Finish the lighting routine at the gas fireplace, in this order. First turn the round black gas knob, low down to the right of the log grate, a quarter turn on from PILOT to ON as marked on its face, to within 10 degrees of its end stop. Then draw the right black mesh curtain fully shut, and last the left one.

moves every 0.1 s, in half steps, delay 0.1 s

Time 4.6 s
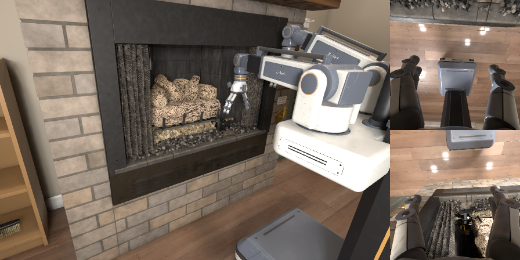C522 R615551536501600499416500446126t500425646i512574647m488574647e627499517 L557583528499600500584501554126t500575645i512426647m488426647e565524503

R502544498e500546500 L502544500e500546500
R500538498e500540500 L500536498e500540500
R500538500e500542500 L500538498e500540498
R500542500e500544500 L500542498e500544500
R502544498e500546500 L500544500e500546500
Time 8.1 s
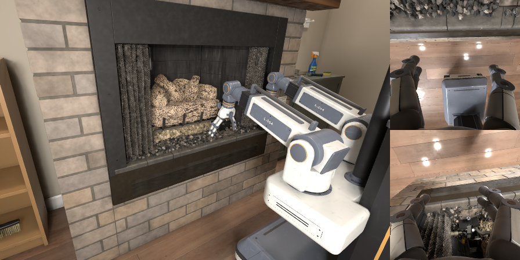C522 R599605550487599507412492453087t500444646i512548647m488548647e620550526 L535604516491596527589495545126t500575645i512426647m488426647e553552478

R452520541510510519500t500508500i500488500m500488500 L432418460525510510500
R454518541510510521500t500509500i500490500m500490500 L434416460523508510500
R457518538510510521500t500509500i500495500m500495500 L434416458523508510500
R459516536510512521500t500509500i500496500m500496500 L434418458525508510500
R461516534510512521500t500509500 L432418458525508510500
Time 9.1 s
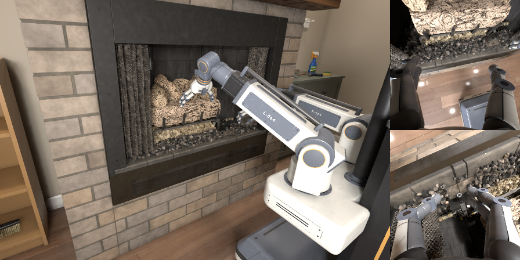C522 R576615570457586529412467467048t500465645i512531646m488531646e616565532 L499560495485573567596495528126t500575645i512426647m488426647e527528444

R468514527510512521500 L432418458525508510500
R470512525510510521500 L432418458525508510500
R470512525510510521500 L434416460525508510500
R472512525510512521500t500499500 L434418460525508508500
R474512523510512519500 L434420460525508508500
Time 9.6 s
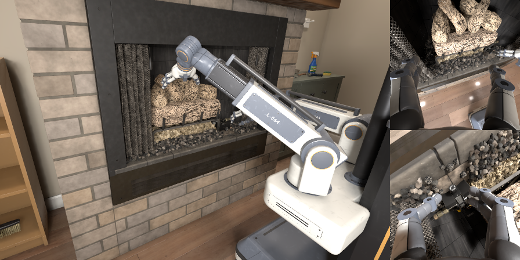C522 R568619578446573541416453473051t500466645i512534646m488534646e615574532 L481538485486555582598497519126t500575645i512426647m488426647e510518429

R476512518510510517500 L440428464523506508500
R479508516508508515500 L451438471519506508500
R485504511505506512500 L464454479515504507500
R491502509505504508500 L477470486510502503500
R496502504502502504500 L489484491
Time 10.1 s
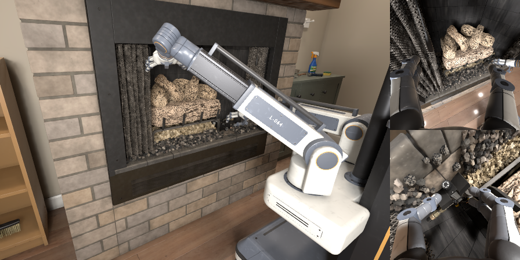C522 R563621582441564549420445475051t500465645i512534646m488534646e613580532 L469524479487541590599500514126t500575645i512426647m488426647e498512420

hold
hold
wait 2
R502496500
R502494498 L504496500
hold
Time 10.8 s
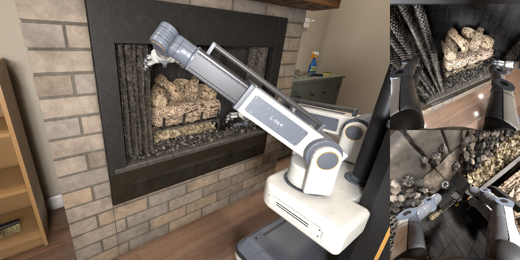C522 R563622582441563550420445475051t500465645i512534646m488534646e613580531 L468523478487540591599500514126t500575645i512426647m488426647e497512419

hold
R502498500
L502496500
R500500502t500504500i500496500m500496500
R495516515
R489534529t500504500i500496500m500496500
R487540535t500504500i500496500m500496500
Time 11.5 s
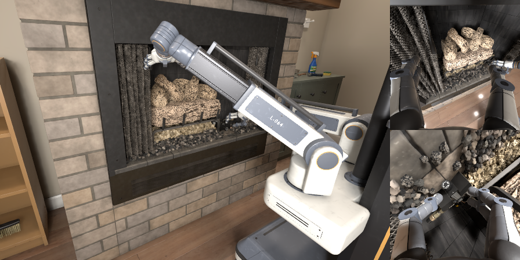C522 R561626586441563549420445475044t500469645i512530646m488530646e612583534 L469523478487540591599500514126t500575645i512426647m488426647e497512419

R487538531t500504500i500496500m500496500
R490530525t500504500i500496500m500496500
R494522519t500504500i500496500m500496500
R495514513t500504500i500496500m500496500
R497508508t500504500i500496500m500496500
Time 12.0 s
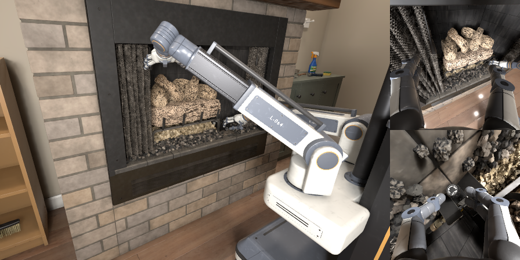C522 R559633592441563549420445475033t500475645i512525646m488525646e609590541 L469523478487540591599500514126t500575645i512426647m488426647e497512419

R498506504t500504500i500496500m500496500
R500504500t500504500i500496500m500496500
R500504498t500504500i500496500m500496500
Rt500504500i500496500m500496500
R500500500t500504500i500496500m500496500
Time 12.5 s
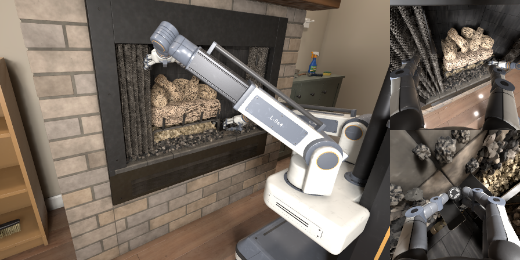C522 R559635592441563550420445475023t500480645i512520646m488520646e608591541 L469523478487540591599500514126t500575645i512426647m488426647e497512419

R500500500t500501500i500501500m500496500
Rt500499500i500501500m500496500
R498500498502500498500t500504499i500496499m500498499
R498498498507500489500t500515494i500487496m500490496
R496498496514498479500t500524489i500481493m500483493
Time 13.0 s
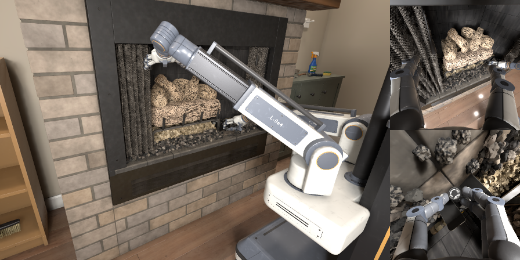C522 R559635592443564551419448474019t500482645i512519646m488517646e607591541 L469523478487540591599500514126t500575645i512426647m488426647e497512419

R496498496519498472500t500526487i500479492m500481492
R495498494519498470500t500526487
R495498494519498470500
R495498494519498470500
R495498494519498470500
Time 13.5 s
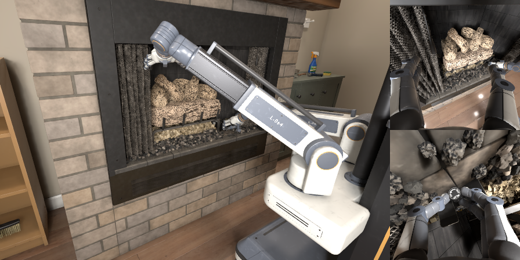C522 R558634592460567562409478466016t500483645i512518646m488515645e599589535 L469523478487540591599500514126t500575645i512426647m488426647e497512419

R495498494519498468500
R495500494519498468500
R495500494519498470500
R495500494519498470500
R495500494519498470500
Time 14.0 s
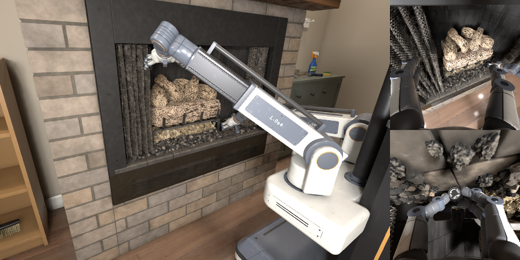C522 R557634592476565572407506463016t500483645i512518646m488515645e589590530 L469523478487540591599500514126t500575645i512426647m488426647e497512419

R493500493519498470500
R495500492517498472500
R495498494510498481500
Rm500485494
hold
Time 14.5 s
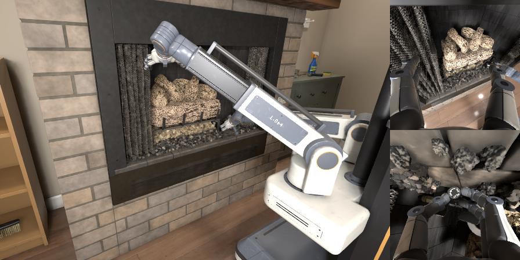C522 R557634591487560579411527464015t500483645i512518646m488513645e583592527 L469523478487540591599500514126t500575645i512426647m488426647e497512419

hold
Rt500525488m500488495
R500498498t500512495i500491497m500494498
R500496498502498500500t500499500i500501500m500501500
R500494498498498504500t500498500i500502500m500502500
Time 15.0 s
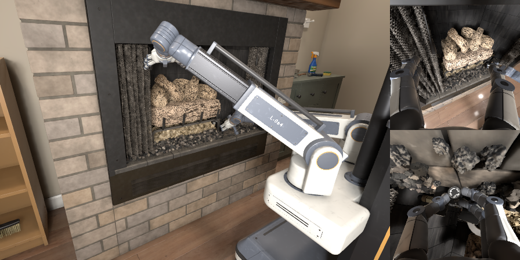C522 R557634591486561578411527464017t500482645i512519646m488514645e583592527 L469523478487540591599500514126t500575645i512426647m488426647e497512419

R500490498493500511500t500498500
R502492500488502521500
R506494501485502528500i500499500
R508496503481502532500i500499500
R506496503481502532500
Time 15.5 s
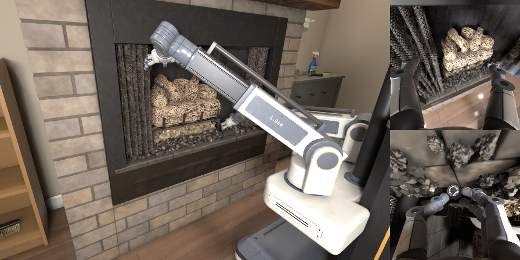C522 R557633591475565571407504463020t500480645i512519646m488515645e590589530 L469523478487540591599500514126t500575645i512426647m488426647e497512419

R507496505481502532500
R507496505481500532500
R506498503479500532500
R508498503479502530500
R508498503479502530500
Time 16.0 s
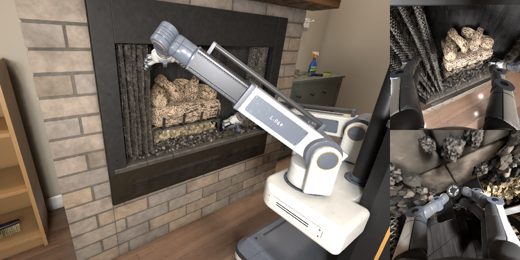C522 R558633592457568560410471467020t500480645i512519646m488515645e600588536 L469523478487540591599500514126t500575645i512426647m488426647e497512419

R506500503479502532500
R506504501479502532500i500501500m500503501
R504506502481502530500
R502504500
R500502500497500506500m500501500
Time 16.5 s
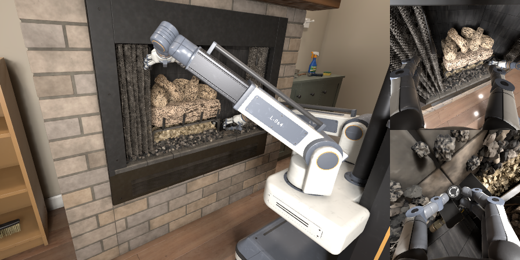C522 R559634592441564550420446475021t500480645i512520646m488517646e608591541 L469523478487540591599500514126t500575645i512426647m488426647e497512419

hold
hold
Rt500499501m500501501
Ri500496500m500497501
R500500498
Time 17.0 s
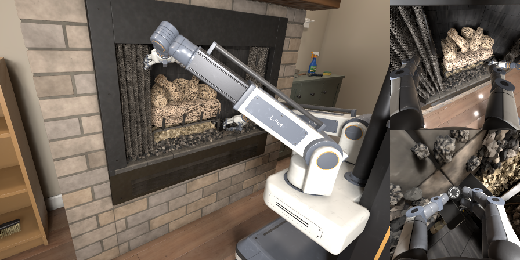C522 R559634592441563550420445475022t500479646i512520646m488518646e608591541 L469523478487540591599500514126t500575645i512426647m488426647e497512419

R500502498i500496500m500496500
Ri500501500m500498500
Rt500511496i500493497m500493497
R500502500500500498500t500521491i500485494m500485494
R500502498507498489500t500527486i500478491m500479490
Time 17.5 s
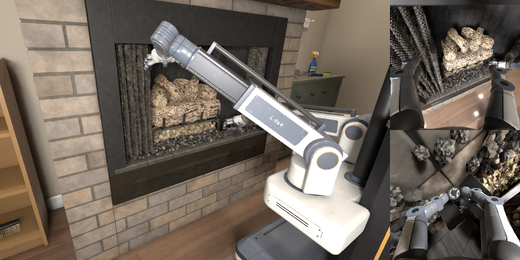C522 R558635592441564550420445475018t500482645i512518646m488515646e608591541 L469523478487540591599500514126t500575645i512426647m488426647e497512419

R498500496514498479500t500525488
R498498496517498472500
R497498494519498470500m500481492
R497500494519498468500
R497500494519498468500
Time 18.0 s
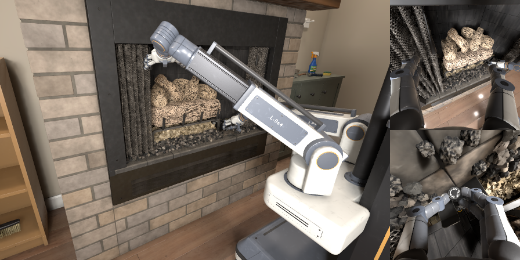C522 R558634592455567559411469467016t500483644i512518646m488513646e600589537 L469523478487540591599500514126t500575645i512426647m488426647e497512419

R498500496519498470500
R498502496519498470500
R498502496519498470500
R498502496519498468500
R498502496519498468500
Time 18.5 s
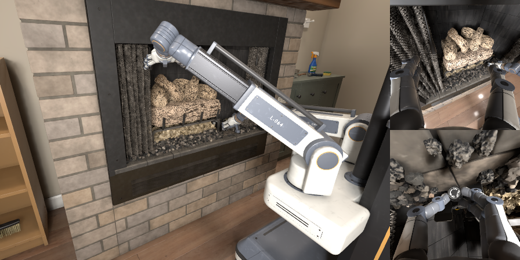C522 R557634592472566570407500463015t500483644i512518646m488513646e591589531 L469523478487540591599500514126t500575645i512426647m488426647e497512419

R498502496519498470500
R498502496519498470500
R498502496517500470500
R500502496512500481500
R502500498
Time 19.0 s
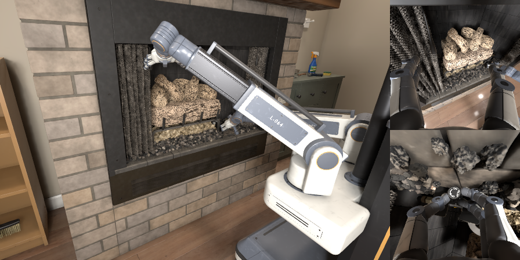C522 R557634591486560579411527464015t500483644i512518646m488513646e583592527 L469523478487540591599500514126t500575645i512426647m488426647e497512419

hold
hold
Rt500523489m500483492
R502498498t500511496i500490497m500492497
R500496498500500500500t500499500i500500501m500501500
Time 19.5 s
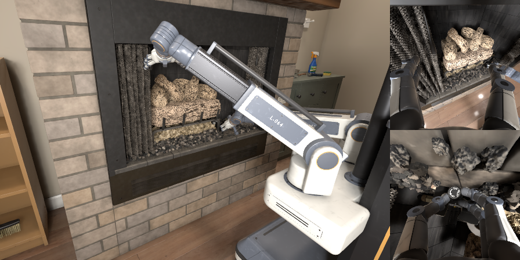C522 R557634591487560579411528464015t500483644i512518646m488513646e583592527 L469523478487540591599500514126t500575645i512426647m488426647e497512419

R500492498497500506500t500498500i500502500m500502500
R500490498493500513500
R502490500488500521500
R506494501483500528500
R508496503481502532500i500499500
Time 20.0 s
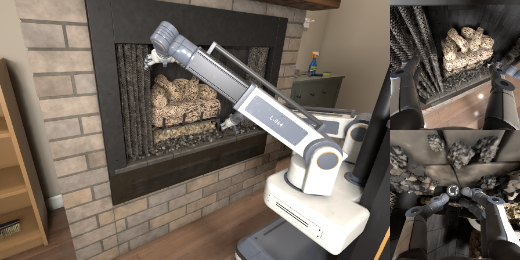C522 R557633591478564573408511463019t500480645i512520646m488515646e588589529 L469523478487540591599500514126t500575645i512426647m488426647e497512419

R506496503481502532500
R506496503479502532500
R508498503479502532500
R506498503481502530500
R506498503481502530500
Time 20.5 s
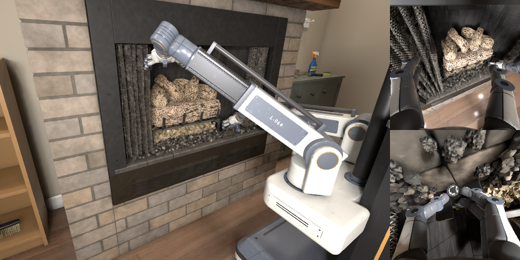C522 R558633592461568562409478466019t500480644i512519646m488515646e598588535 L469523478487540591599500514126t500575645i512426647m488426647e497512419

R506498503479502532500
R506502503479500532500
R506504503479500530500
R504506502481502528500
R502504500488502519500
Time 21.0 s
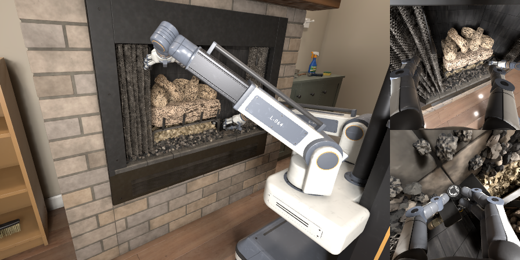C522 R559634592443565551418448474019t500480644i512519646m488515646e607590541 L469523478487540591599500514126t500575645i512426647m488426647e497512419

hold
hold
hold
R500500500t500498501i500501501m500497501
R500502498
R500502498t500502500i500497500m500499500
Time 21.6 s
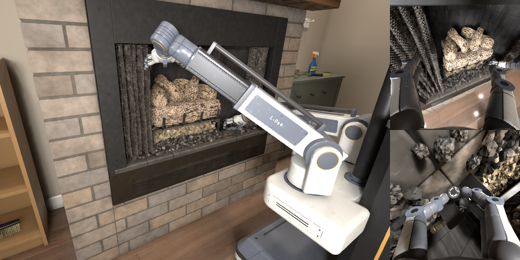C522 R559634592441563550420445476021t500479645i512520647m488515647e608591541 L469523478487540591599500514126t500575645i512426647m488426647e497512419

R500502498t500514495i500489496m500491496
Rt500523490i500481493m500484492
R500502498t500525488i500480492m500481491
R498500498507498489500t500525488i500479491m500480491
R498500496512498481500
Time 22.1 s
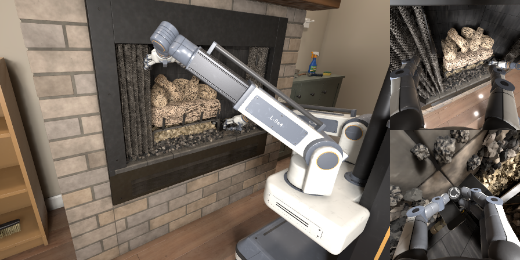C522 R558635592441563550420445475015t500483644i512518646m488513646e607591541 L469523478487540591599500514126t500575645i512426647m488426647e497512419

R498500496516498476500
R498500496516498476500
R498500496516498474500
R498502496516500474500
R498502496516500474500m500484493
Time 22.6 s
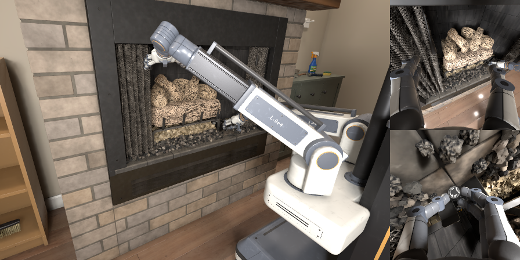C522 R558634592455567559411469467014t500483644i512518646m488510645e600589536 L469523478487540591599500514126t500575645i512426647m488426647e497512419

R498502496514498477500
R498504496508498483500
hold
hold
R502504498t500519491i500483494m500491496
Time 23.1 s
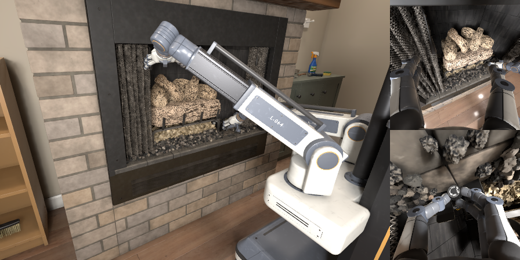C522 R558633592462567564408482465011t500484644i512517645m488507644e597588534 L469523478487540591599500514126t500575645i512426647m488426647e497512419

R502502496t500506498i500494499m500498499
R503500494t500499500i500501500m500502501
R505494489500500500500t500497500i500502500m500504501
R510484481498500502500t500496500i500503500m500505501
R516468474496500504500t500496500i500504500m500506501
R519446468498500504500t500487501i500512501m500519501
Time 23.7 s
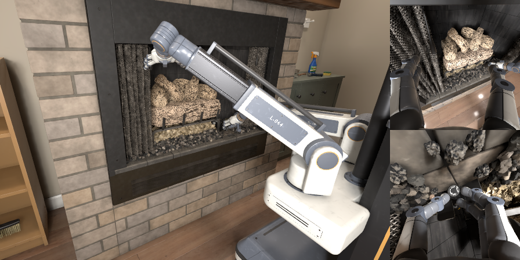C522 R559631589461568563408481465018t500480644i512520646m488511645e599585531 L469523478487540591599500514126t500575645i512426647m488426647e497512419

R521430466502500502500t500486501i500513500m500522501
R523412464504498500500i500511500m500519501
R524402461506498499500i500506500
R526396461506498499500t500497500
R529396465508496499500
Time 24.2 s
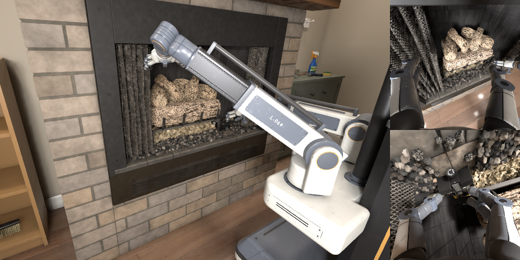C522 R565610580460565564409481463049t500466645i512533646m488532646e606569521 L469523478487540591599500514126t500575645i512426647m488426647e497512419

R531396469508496499500
R532396473508496499500
R534396475510496499500
R536396478512496499500
R536396482512496499500m500501500
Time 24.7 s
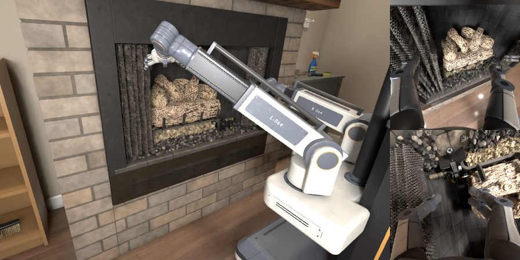C522 R573583572458561567410485458051t500465645i512533646m488533646e615550512 L469523478487540591599500514126t500575645i512426647m488426647e497512419

R537394486512496501500
R539394488512496501500
R541396492512494499500
R544396496514494499500
R544396498516494498500
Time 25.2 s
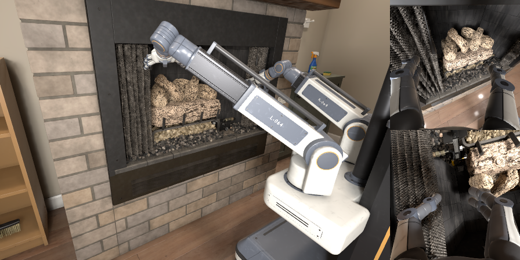C522 R582556569455554571412490453051t500465645i512533646m488534646e624532508 L469523478488540591599500514126t500575645i512426647m488426647e497512419

R546398502516494498500
R545400504516494498500
R541410506514494499500
R535426507512496499500
R527446507510498499500
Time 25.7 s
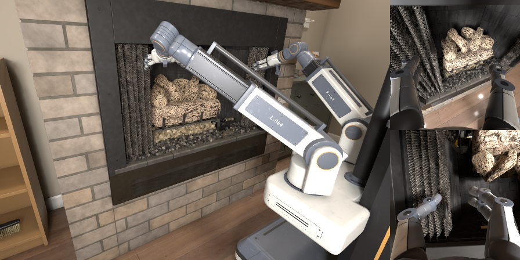C522 R593530570452545575415498447051t500465645i512533646m488534646e634517508 L469523478488540591599500514126t500575645i512426647m488426647e497512419

R518464504506498499500
R510480503
hold
R502498500
hold
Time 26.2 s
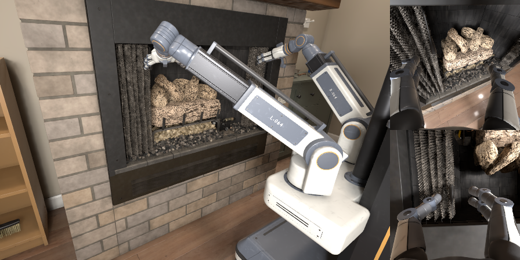C522 R597524571451543576416500446051t500465645i512533646m488534646e636514508 L469523478487540591599500514126t500575645i512426647m488426647e497512419

R500500502502500502500
R488504519504500504500
R477508534506500503500
R472510541509500505500
R473510537509500505500
R478508526507500505500
